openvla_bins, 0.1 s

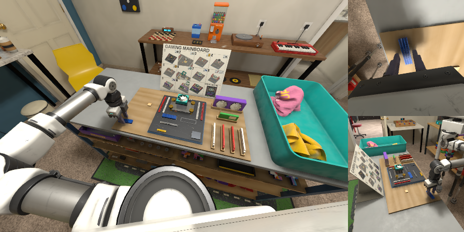R -276 14 642, 1 63 77, 13 -77 63, 34. Base. Camera 1369, 0 -63 -77

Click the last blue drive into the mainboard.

128 130 131 128 128 128 79 128 128 128
